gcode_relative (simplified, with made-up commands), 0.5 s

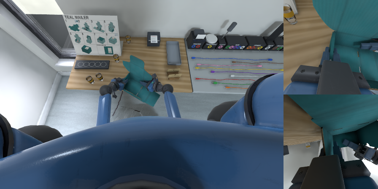R 484 -64 832, 60 66 -45, -73 68 2, 19. L 513 70 832, 62 -50 -60, -63 -78 0, 14. Base. Camera 86 -7 1562, 37 -5 -93, -12 -99 0

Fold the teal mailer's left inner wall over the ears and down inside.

T1 G91 G1 X-33.0 Y-43.5 Z7.2 A-8.9 B8.1 C2.9 S18.5
T2 G91 G1 X0.0 Y0.0 Z0.0 A0.0 B0.0 C0.0 S10.6
